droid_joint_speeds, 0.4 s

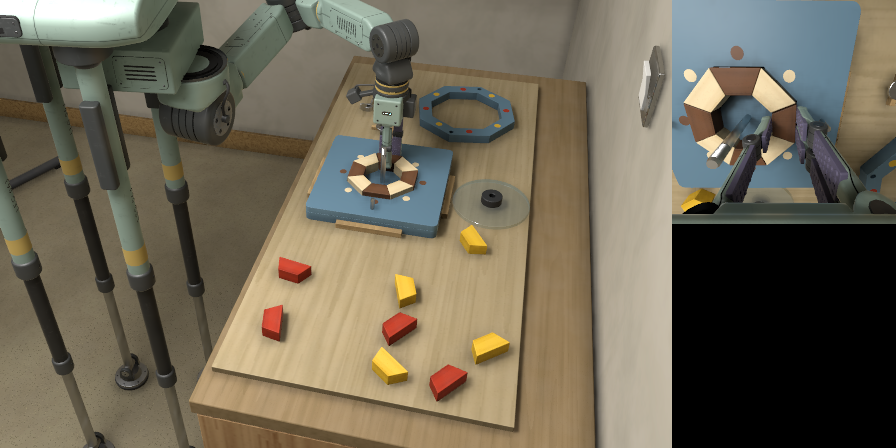R joints -74 100 72 126 71 98 132, 588 57 923, 0 0 -100, 13 99 0, 29. Torso joints 614. Base. Camera 616 -1156 1771, -8 76 -65, 99 11 0

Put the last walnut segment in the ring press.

[0.00, 0.00, 0.00, 0.00, 0.00, 0.00, 0.00, 0.68, 0.000, 0.000, 0.000, 0.000]
